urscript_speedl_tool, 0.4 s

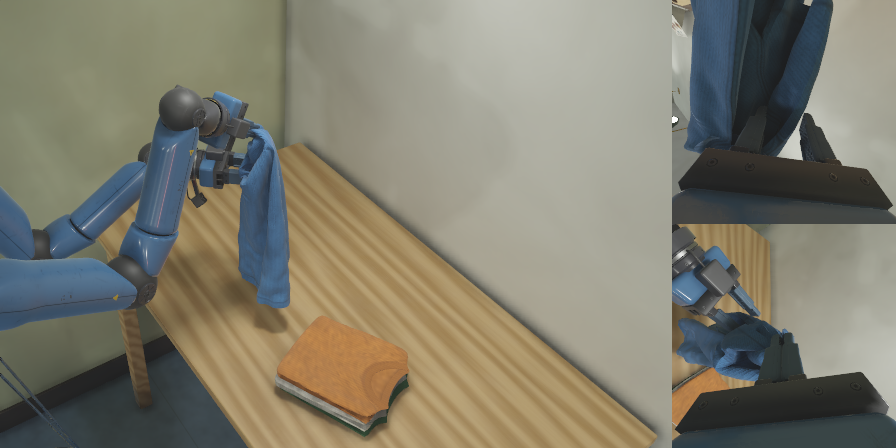R -124 737 1171, 42 57 70, 33 -82 47, 5. L -107 870 1219, 100 3 -5, 5 0 100, 46. Base. Camera 2016, 4 64 77, 100 -6 0

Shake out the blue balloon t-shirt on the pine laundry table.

speedl(in_tool([0.000, 0.000, 0.000, 0.00, 0.00, 0.00]), a=5) # right
rq_move(245) # right
speedl(in_tool([0.001, -0.002, 0.004, 0.00, 0.00, 0.00]), a=5) # left
rq_move(160) # left
set_base([0.000, 0.000, 0.000])
